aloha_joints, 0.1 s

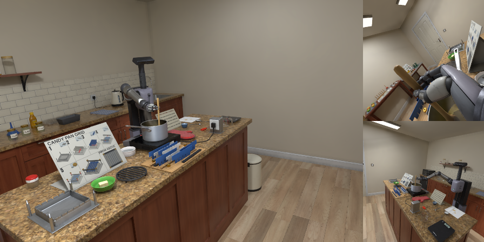R joints 126 30 22 73 -3 29 57, 758 -253 295, 86 50 -5, 50 -86 -4, 10, tips 11 24 105, 18 45 105, 4 47 105, -9 37 46. Torso joints 827. Base. Camera 2353 -1129 657, -80 54 -26, 58 81 -8
[2.197, 0.517, 0.378, 1.267, -0.048, 0.507, 1.001, 0.12, 0.011, 0.024, 0.105, 0.018, 0.045, 0.105, 0.004, 0.047, 0.105, -0.009, 0.037, 0.046, 0.827, 0.000, 0.000, 0.000]

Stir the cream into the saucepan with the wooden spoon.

[2.325, 0.669, 0.333, 1.466, -0.142, 0.553, 0.983, 0.00, 0.015, 0.053, 0.093, 0.017, 0.032, 0.098, 0.004, 0.034, 0.098, -0.009, 0.037, 0.046, 0.827, 0.000, 0.000, 0.000]
